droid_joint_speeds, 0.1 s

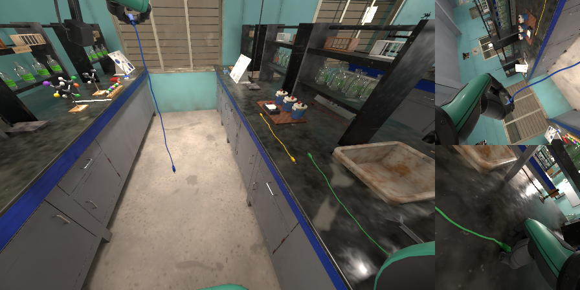R joints -45 9 49 127 5 -79 58, 104 -575 15, -9 -1 -100, 5 -100 0, 16, tips 15 25 125, 15 68 126, 7 44 74, -10 41 66, -22 40 59. L joints 87 33 -42 101 47 -76 -45, 586 128 572, 88 32 -34, -34 94 0, 1, tips 15 -35 124, 16 -58 125, 7 -45 64, -10 -42 57, -22 -42 52. Torso joints 369. Base. Head -8 38. Camera 96 -12 558, 77 -11 -63, -14 -99 0

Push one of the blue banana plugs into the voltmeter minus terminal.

[0.00, 0.00, 0.00, 0.00, 0.00, 0.00, 0.00, 0.83, 0.000, 0.000, 0.000, 0.000, 0.000, 0.000, 0.000, 0.000, 0.000, 0.000, 0.000, 0.000, 0.000, 0.000, 0.000, 0.00, 0.00, 0.00, 0.00, 0.00, 0.00, 0.00, 1.00, 0.000, 0.000, 0.000, 0.000, 0.000, 0.000, 0.000, 0.000, 0.000, 0.000, 0.000, 0.000, 0.000, 0.000, 0.000, 0.000, 0.000, 0.000, 0.00, 0.00, 0.00]
